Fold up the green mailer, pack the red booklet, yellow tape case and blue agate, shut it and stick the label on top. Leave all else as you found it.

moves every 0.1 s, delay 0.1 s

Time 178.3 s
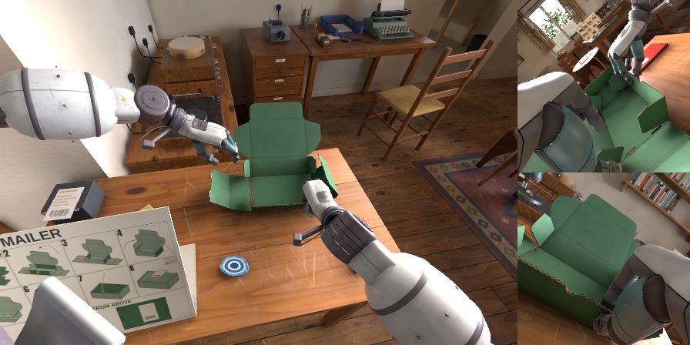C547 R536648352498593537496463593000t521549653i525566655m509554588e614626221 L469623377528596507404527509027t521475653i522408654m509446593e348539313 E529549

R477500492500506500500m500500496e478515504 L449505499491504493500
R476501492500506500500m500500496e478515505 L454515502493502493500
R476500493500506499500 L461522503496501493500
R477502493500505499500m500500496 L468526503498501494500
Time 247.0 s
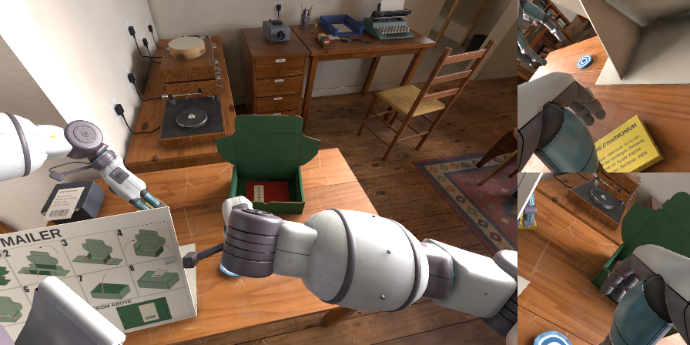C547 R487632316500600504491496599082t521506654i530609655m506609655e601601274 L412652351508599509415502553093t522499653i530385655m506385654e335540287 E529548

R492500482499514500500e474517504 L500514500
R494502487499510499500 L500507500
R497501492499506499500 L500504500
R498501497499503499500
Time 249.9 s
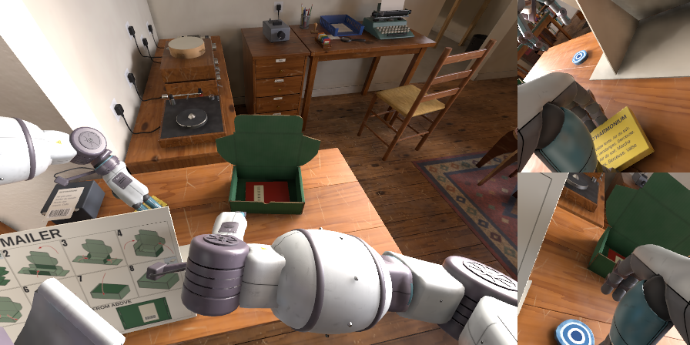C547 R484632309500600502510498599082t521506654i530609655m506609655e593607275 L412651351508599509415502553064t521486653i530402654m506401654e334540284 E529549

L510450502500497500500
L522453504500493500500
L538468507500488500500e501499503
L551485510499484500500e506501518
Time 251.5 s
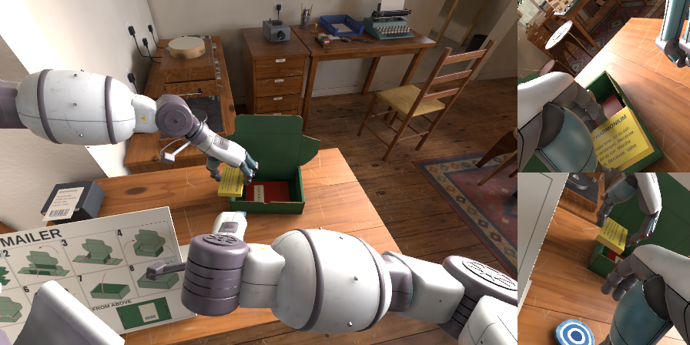C547 R484632309500600502510498599082t521506654i530609655m506609655e593607275 L487630365503599512400502507064t521485653i530402654m506401655e362539330 E529548

L545502508
L537501507
L527501506
L519501504
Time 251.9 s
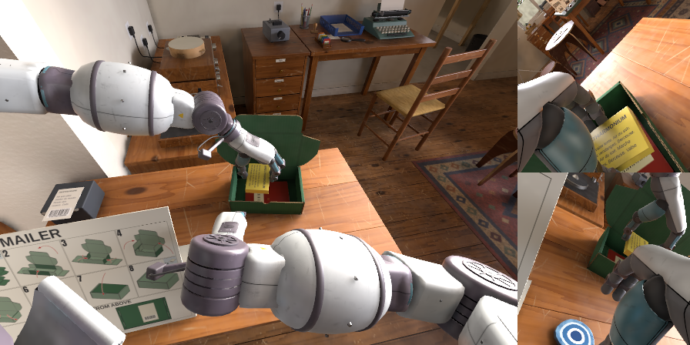C547 R484632309500600502510498599082t521506654i530609655m506609655e592607275 L504630368503599512400502507064t521485653i530402654m506401655e375540341 E529549

L510501502
hold
hold
hold
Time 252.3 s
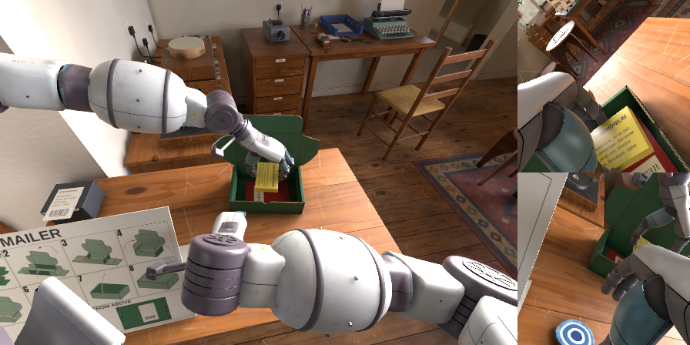C547 R484632309500600502510498599082t521506654i530609655m506609655e593607275 L508631369503599512400502507064t521485653i530402654m506401655e377540342 E529549

hold
L500508500
L500516500
L500526499e508505505
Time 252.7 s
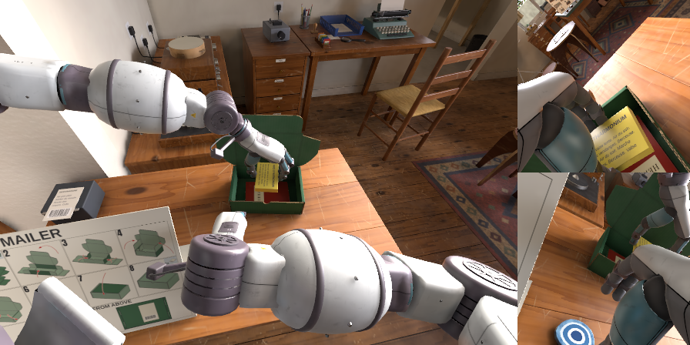C547 R484632309500600502510498599082t521506654i530609655m506609655e593607275 L508633369503599512400502507064t521485653i530402654m506401655e377541343 E529548

L500530500
L500530500
L499527500
L500520500
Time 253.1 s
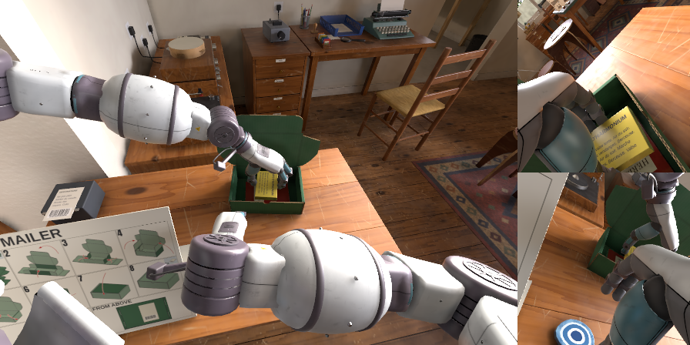C547 R484632309500600502510498599082t521506654i530609655m506609655e593607275 L508644369503599512400502508064t521485653i530402654m506401655e380544345 E529548

L500517500
L500513500
L500511500
L500506500
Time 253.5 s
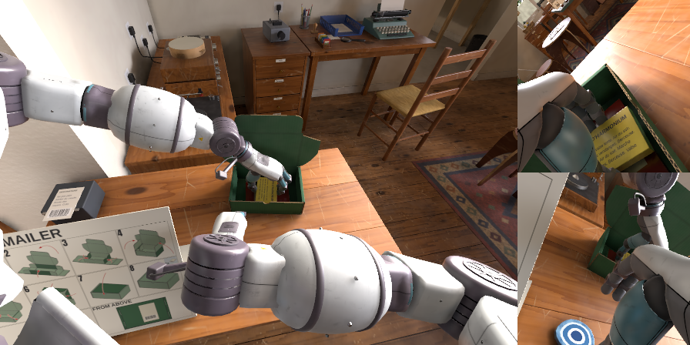C547 R484632309500600502510498599082t521506654i530609655m506609655e593607275 L508651369503599512400502508064t521485653i530402654m506401655e382547345 E529548

hold
hold
hold
Lt500486498i500509499m500505499
Lt500495500i500503500m500502500
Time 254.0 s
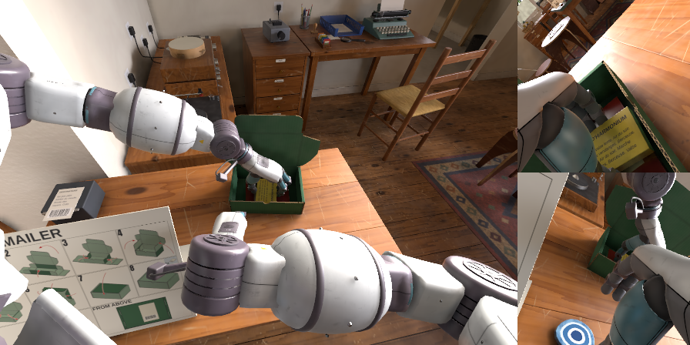C547 R484632309500600502510498599082t521506654i530609655m506609655e593607275 L508652369503599512400502508064t521485653i530402654m506401654e382547345 E529548

Lt500501500i500499500m500499500
hold
Li500499500m500499500
Lt500501500i500499500m500499500
Lt500503500i500497500m500497500
Lt501507500i500492500m500493500
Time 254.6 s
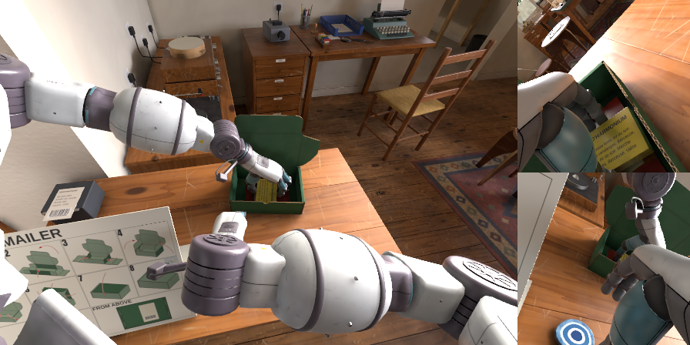C547 R484632309500600502510498599082t521506654i530609655m506609655e593607275 L508652369503599512400502508068t520488653i530399654m506399655e382547345 E529548

Lt501509500i500492500m500493500
Li500495500
Lt501505500
Lt501502500
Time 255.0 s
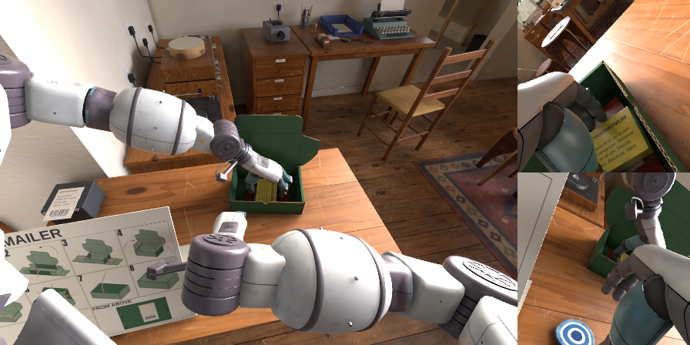C547 R484632309500600502510498599082t521506654i530609655m506609655e593607275 L508652369503599512400502508084t521496653i530391655m506392655e382547345 E529548

L500499500
L500493500t501499500
L500485500t500498500
L500478500t500496500e495489498
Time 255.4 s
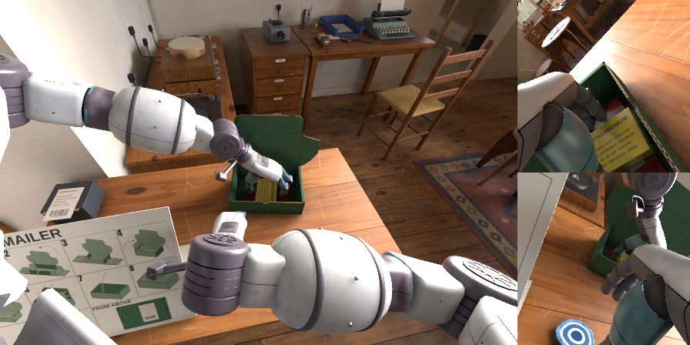C547 R484632309500600502510498599082t521506654i530609655m506609655e593607275 L508649369503599512400502508085t522497653i530391655m506391655e381546345 E529549

L500474500
L500468500
L500465501
L500467500
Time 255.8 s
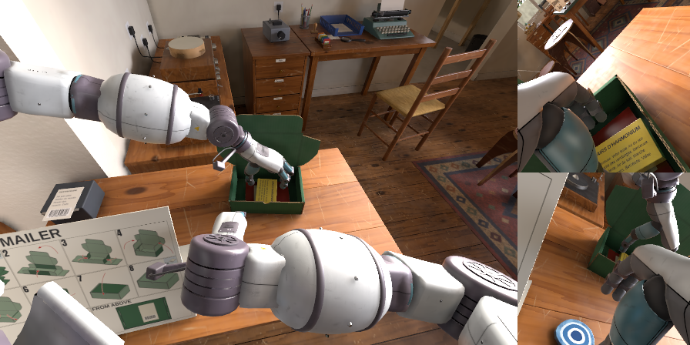C547 R484632309500600502510498599082t521506654i530609655m506609655e593607275 L508637369503599512400502508082t522494653i530391655m506391655e378542343 E529549

L500472500
L501478500e497491498
L501484500e498491499
L500492500
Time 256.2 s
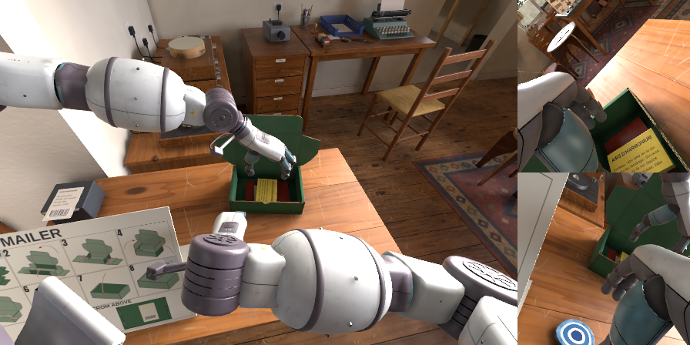C547 R484632309500600502510498599082t521506654i530609655m506609655e593607275 L508627369503599513400502508082t522494653i530391655m506391655e376539342 E529548

hold
hold
hold
hold
R500508500 L492497500499499499500
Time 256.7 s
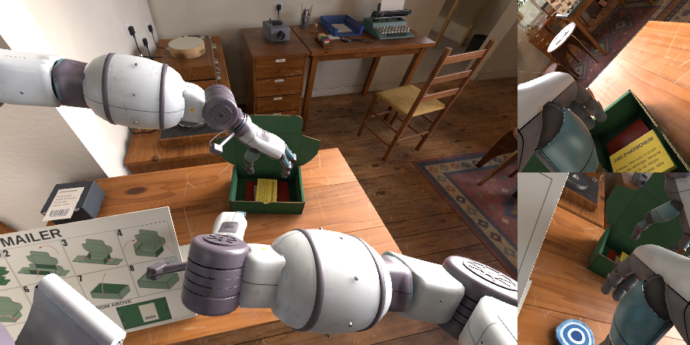C547 R484632309500600502510498599082t521506654i530609655m506609655e593607275 L508627369503599512400502508082t522494653i530391655m506391655e376538342 E529549

R499516500 L482494501499499498500
R499526500 L470491501498499497500
R499531500e505507489 L462488500497500496500
R500534500e506508488 L454485501497500495500
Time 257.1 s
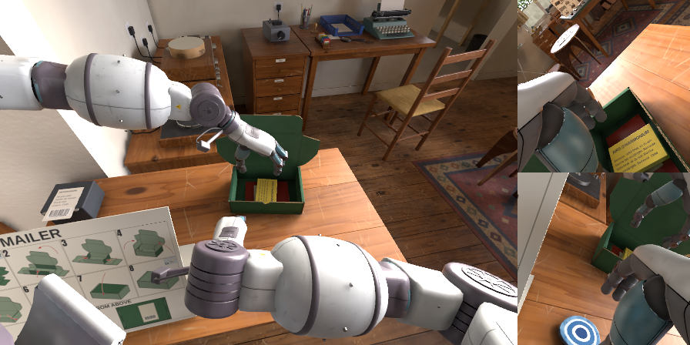C547 R484641309501600502511498599082t521506654i530609655m506609655e594610272 L498624369507599510400506506082t522494653i530391655m506391655e366538334 E529549

R499534501e504508489 L450483502497499494500
R499531500e503509489 L448484501496499494500
R500526500e503507491 L448483501496499494500
R500519500e502505493 L448483502496499495500
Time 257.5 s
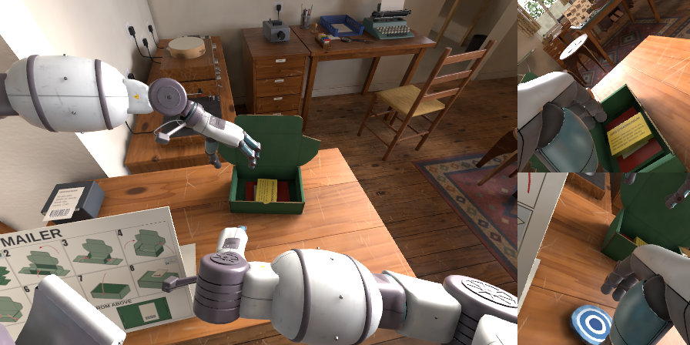C547 R484653310501600502510498599082t521506654i530609655m506609655e595613268 L478617369515599506401515505082t522494653i530391655m506391655e351538316 E529548

R500514501e501504495 L449484502496499495500
R500507501e501502498 L453485502497499495500
L457487502497499495500
L464490501497500496500
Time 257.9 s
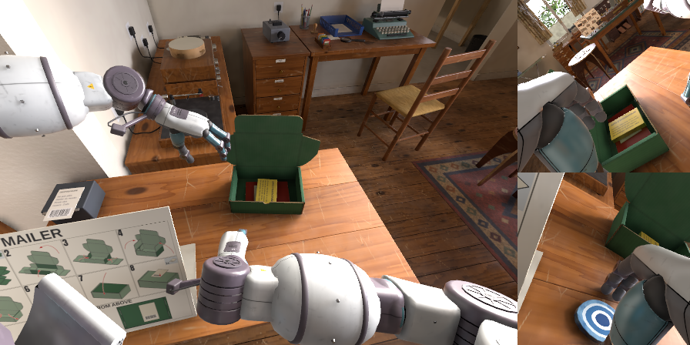C547 R484656310500600501510499599083t521506653i530609655m506610655e595614267 L459611370522597502403522503082t522494653i530391655m506391655e341538301 E529548

L471491502497500497500
L478494502
L485495501499499499500
L491498500
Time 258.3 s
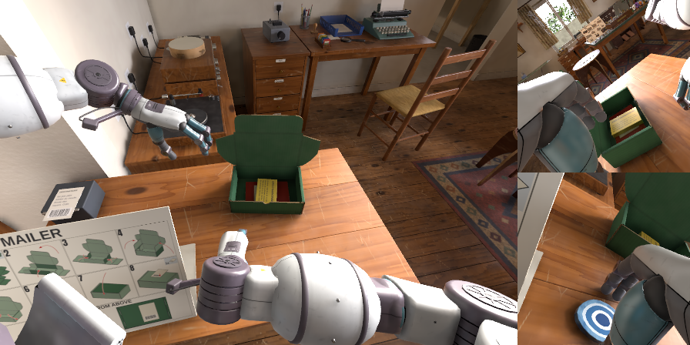C547 R484656310500600501510499599083t521506653i530609655m506610654e595614267 L450608370526597500403526502082t522494653i530391655m506391655e337538294 E529548

Rt501501500 L497499500
Rm499500500
hold
hold
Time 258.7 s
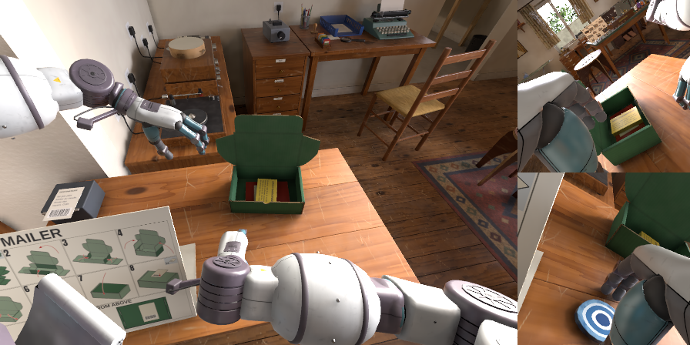C547 R483656310500600501510499599083t521506653i530609655m506610654e595614267 L449607370526597500403526501082t522494653i530391655m506391655e337538293 E529549

R500502500t501503500i500497500m500497500
R500500500t501507500i500494500m500493500
Rt500510500i500491500m500490500
R500500500t500512500i500490500m500489500
Rt500511500i500490500m500489500
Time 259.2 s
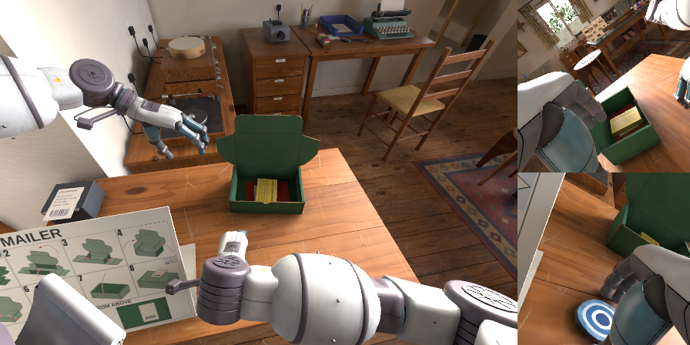C547 R483656310500600501510499599069t521511653i530601655m506601654e595614267 L449607370526597500403526501082t522494653i530391655m506391655e337538293 E529549

Rt500511500i500489500m500489500
Rt500510500i500489500m500489500
Rt500510500i500489500m500489500
Rt500503499i500498499m500500499
